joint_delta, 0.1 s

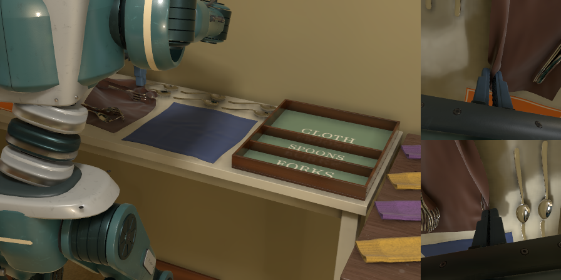R joints 72 7 -82 60 71 -86 -23, 542 -23 62, 0 -1 -100, 97 -26 0, 2. L joints 67 19 -73 64 66 -86 -63, 570 125 53, 3 -1 -100, -96 26 -3, 7. Torso joints 378. Base. Camera -992 -493 719, 87 16 -46, 18 -98 1

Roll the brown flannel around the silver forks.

R499495500484498505490503 L511471499440507492472501 B500500500
